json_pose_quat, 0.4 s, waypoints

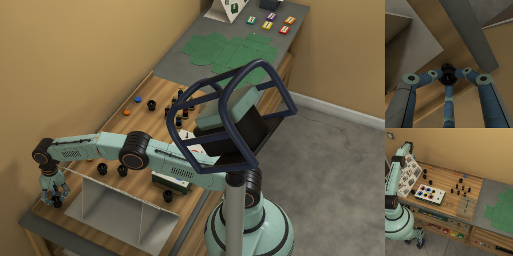R 669 214 923, 0 12 -99, 91 41 5, 29, tips 0 -23 146, 19 11 147, -20 12 147. Base. Camera -200 836 2313, 29 -63 -72, -90 -44 2
{"arm": {"position": [0.669, 0.214, 0.923], "rotation": [0.030, -0.541, -0.839, -0.051], "gripper": 0.029, "thumb": [0.000, -0.023, 0.146], "index": [0.019, 0.011, 0.147], "middle": [-0.020, 0.012, 0.147]}, "base": [0.000, 0.000, 0.000]}

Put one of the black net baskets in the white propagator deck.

{"arm": {"position": [0.670, 0.223, 0.947], "gripper": 0.014, "thumb": [0.000, -0.013, 0.143], "index": [0.006, 0.004, 0.141], "middle": [-0.008, 0.005, 0.141]}}
